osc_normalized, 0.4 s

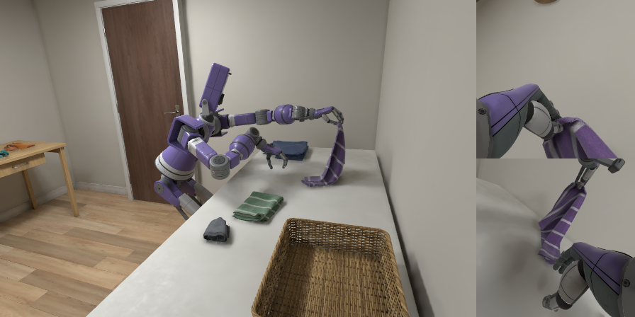R 551 -63 873, 17 2 -98, 98 9 17, 55, tips 15 12 125, 21 81 125, 4 82 125, -13 82 122. L 857 46 1096, 76 0 -65, -65 0 -76, 1, tips 15 -38 124, 21 -53 126, 6 -54 127, -13 -48 122. Base. Camera 878 -1534 1393, -34 89 -30, 94 34 -5

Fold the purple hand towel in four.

[0.000, 0.000, 0.000, 0.000, 0.000, 0.000, -0.15, 0.000, 0.000, 0.000, 0.000, 0.000, 0.000, 0.000, 0.000, 0.000, 0.000, 0.000, 0.000, 0.002, 0.000, -0.046, 0.000, 0.000, 0.000, 1.00, 0.000, 0.000, 0.000, 0.000, 0.000, 0.000, 0.000, 0.000, 0.000, 0.000, 0.000, 0.000, 0.000, 0.000, 0.000]
